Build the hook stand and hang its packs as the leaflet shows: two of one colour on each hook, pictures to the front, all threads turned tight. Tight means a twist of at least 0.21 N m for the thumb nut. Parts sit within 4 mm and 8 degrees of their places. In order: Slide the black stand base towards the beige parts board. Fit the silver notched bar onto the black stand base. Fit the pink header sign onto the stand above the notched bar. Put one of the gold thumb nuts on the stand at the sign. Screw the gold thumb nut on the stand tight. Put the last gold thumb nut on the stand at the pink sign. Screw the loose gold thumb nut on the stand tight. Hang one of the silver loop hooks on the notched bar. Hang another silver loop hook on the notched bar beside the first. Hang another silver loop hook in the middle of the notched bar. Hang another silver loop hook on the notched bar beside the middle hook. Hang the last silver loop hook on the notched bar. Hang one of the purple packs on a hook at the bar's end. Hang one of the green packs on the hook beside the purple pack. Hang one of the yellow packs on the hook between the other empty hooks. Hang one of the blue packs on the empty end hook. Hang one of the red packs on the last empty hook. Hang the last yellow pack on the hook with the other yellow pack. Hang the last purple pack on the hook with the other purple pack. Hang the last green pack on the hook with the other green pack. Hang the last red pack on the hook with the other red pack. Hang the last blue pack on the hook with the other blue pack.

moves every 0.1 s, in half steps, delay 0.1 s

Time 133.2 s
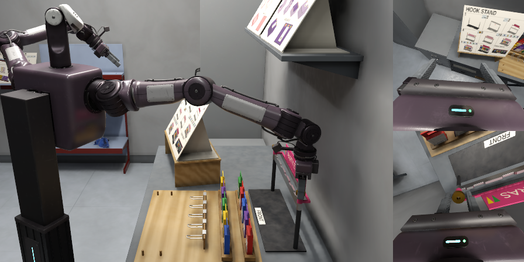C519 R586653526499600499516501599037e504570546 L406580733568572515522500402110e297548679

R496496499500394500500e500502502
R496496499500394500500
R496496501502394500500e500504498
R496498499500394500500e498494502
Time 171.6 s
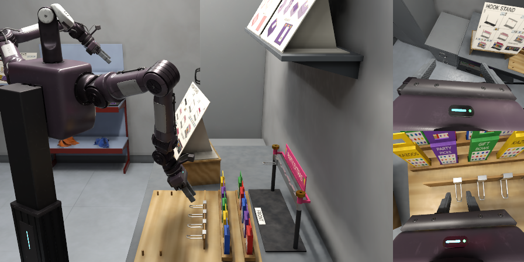C519 R499689585552585499497500400037e474561546 L389581759568572516523500403110e282548704

hold
R500498498
hold
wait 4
R506512499
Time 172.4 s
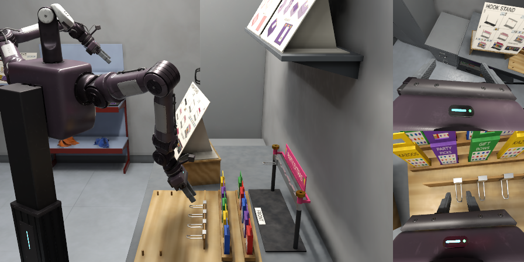C519 R499689586552585499497500400037e474561546 L389581759568572516523500403110e282548704

R514528497
R520538498500498500500
R522538497
R518530496
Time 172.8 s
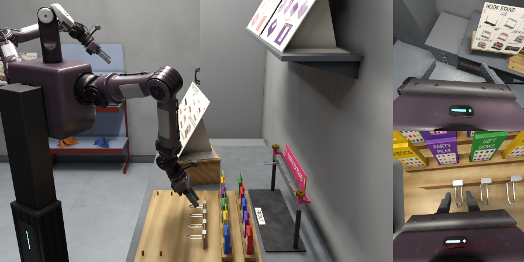C519 R502694586552585499497500400037e476566548 L389581759568572516523500403110e282548704

R512520497
R504510499
hold
hold
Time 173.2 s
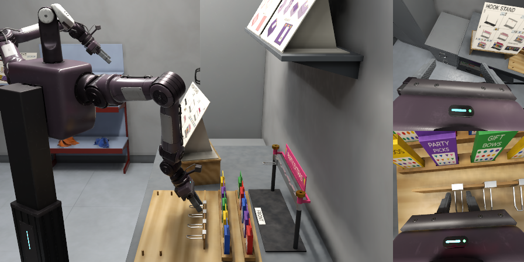C519 R506700585552585499498500400037e478570549 L389581759568572516523500403110e282548704

R498498498500500500475
hold
hold
hold
hold
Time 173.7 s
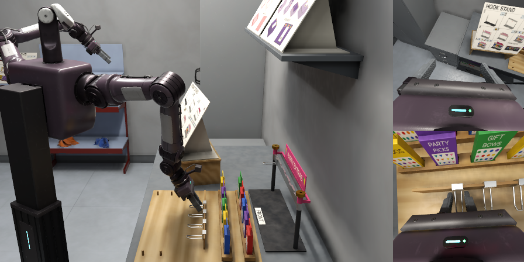C519 R505700585552586499498500400021e478570549 L389581759568572516523500403110e281548704

hold
hold
R498500498500500498492
hold
hold
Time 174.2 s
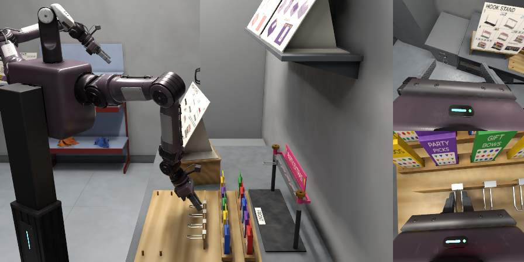C519 R505700585553585499497500400019e478570549 L389581759568572516523500403110e282548704

R498478498
R500456500
R509432502500500500500
R524418505
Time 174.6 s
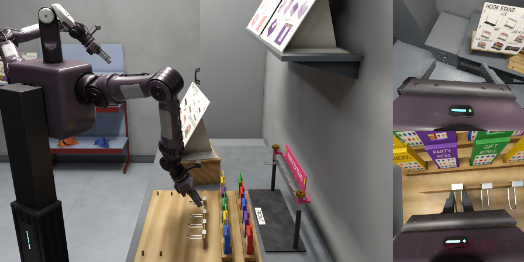C519 R506694585552586499498500400019e477566548 L390581759568572516523500403110e282548704

R542412507
R559414510
R576424512500498500500
R589438513
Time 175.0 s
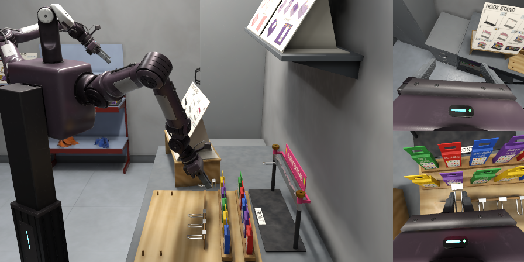C519 R517675588552585499498500400019e469554544 L389581759568572516523500403110e282548704

R597454514
R601466513
R605472512
R605474512
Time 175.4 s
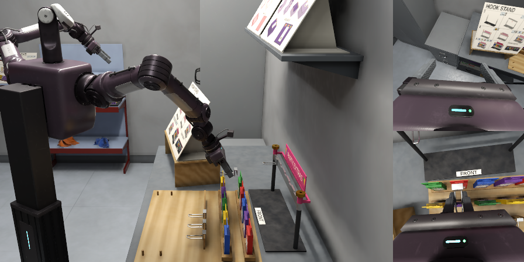C519 R539666591552586499499500400019e469556543 L389581759568572516523500403110e282548704

R603474512500498498500
R603474512
R601476513
R592478511
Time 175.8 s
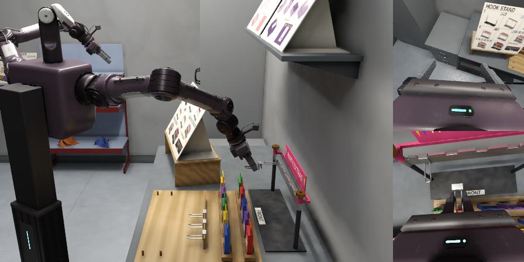C519 R563661594552585500500500400019e476565547 L389581759568572516523500403110e281548704

R569482508
R546486502
R520490500
hold
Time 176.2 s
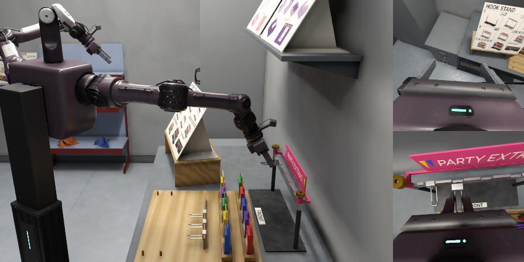C519 R577658596552585500500500400019e482577553 L390581759568572516523500403110e281548703

hold
hold
hold
hold
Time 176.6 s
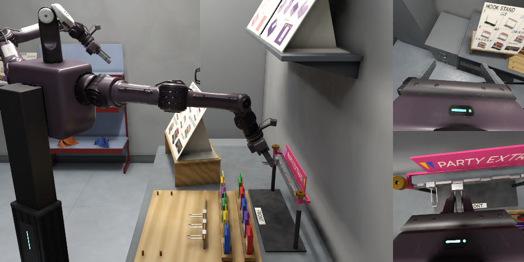C519 R577658596552585500500500400019e482578554 L389580759568572516523500403110e281548703

hold
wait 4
R496496499
hold
R496496499
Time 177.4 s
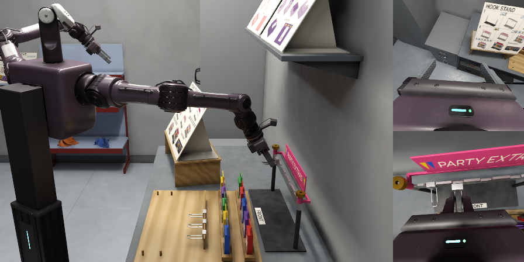C519 R577658596552585500500500400019e482578554 L389581759568572516523500403110e281548703

hold
R496496499
R498498498
R508504498500498502500
R518508498501498504500
R516512499501500504500
R508510498
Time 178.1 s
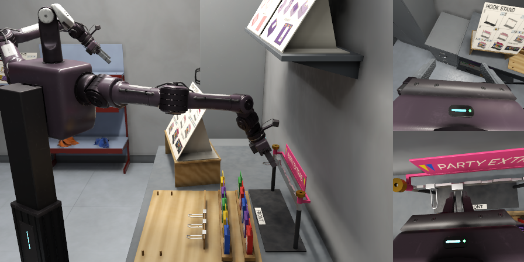C519 R579659596551586500501500400019e483581555 L389580759568572516523500403110e281548703

R502504498
R500498498
R502498498
R502500498
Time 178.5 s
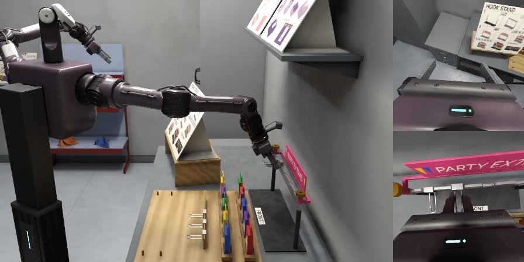C519 R581661596550587500500500400019e484583557 L390581759568572516523500403110e281548703

R500504500
R498506500
R496510499
R496516499500500498500
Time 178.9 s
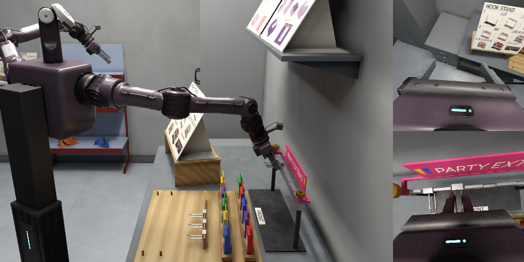C519 R582662596550587500500500400019e484584558 L389581759568572516523500403110e281548703

R496518499
R496514499499500496500
R496506499
hold
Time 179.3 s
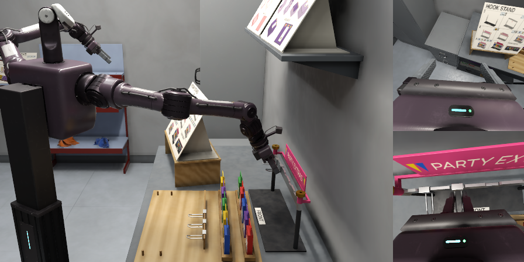C519 R582666596551586500500500400019e484585558 L390581759568572516523500403110e281548703

hold
hold
R496498499500500500510
hold
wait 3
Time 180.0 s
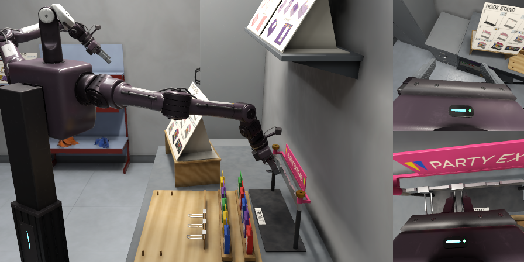C519 R582666596552586500500500400019e484585558 L389581759568572516523500403110e281548703

hold
R491488498
R482470500
R469460497502500500508
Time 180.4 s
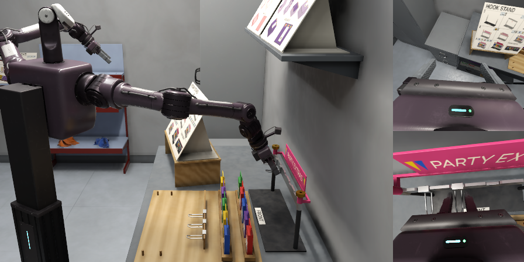C519 R581666596552586500500500400029e484584557 L390581759568572516523500403110e281548703

R458458493
R438466487
R416478479
R399492471
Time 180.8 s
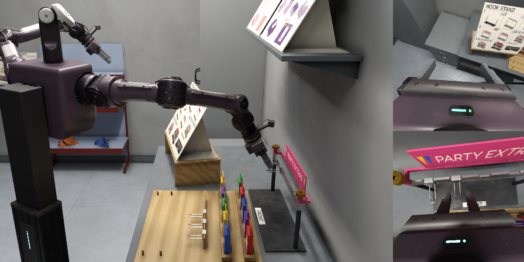C519 R572658595552585500500500400037e480572551 L389581759568572516523500403110e281548703

R392504466500502500500
R394516466
R399528467
R403538466
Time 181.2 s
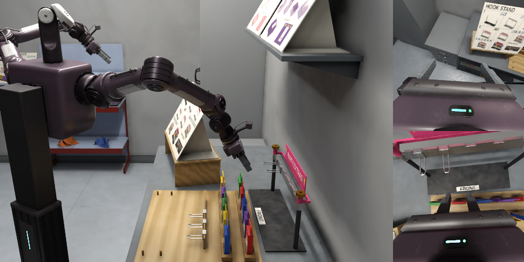C519 R550658588552585500499500400037e470555544 L389580759568572516523500403110e281548704

R406544465500502500500
R406548465
R406548465
R406550465
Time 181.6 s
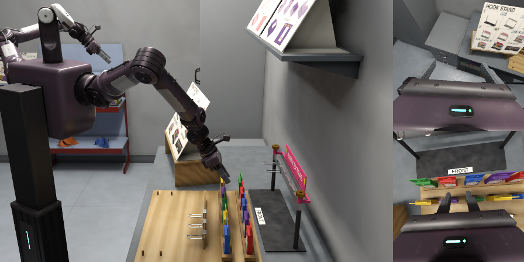C519 R529668580552585499498500400037e464549541 L389581759568572516523500403110e282548704

R408554465
R413558468500502500500
R418558471
R432550478
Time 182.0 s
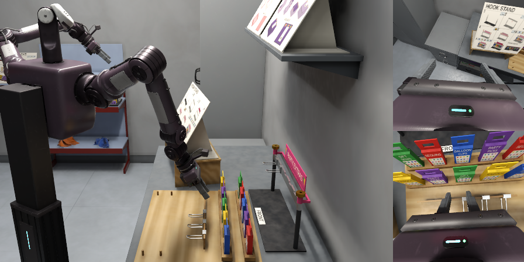C519 R510680572552585499497500400037e465550542 L389581759568572516523500403110e282548704

R451536482
R469520488
R487506495
hold
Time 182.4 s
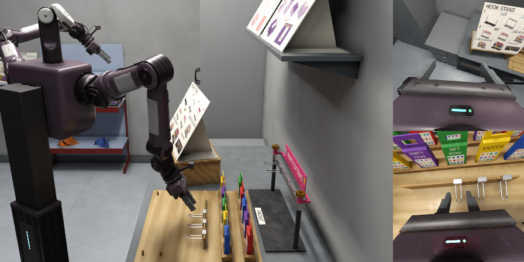C519 R499689568552585498497500400037e470555544 L389581759568572516523500403110e282548704

hold
hold
hold
R500502500
hold
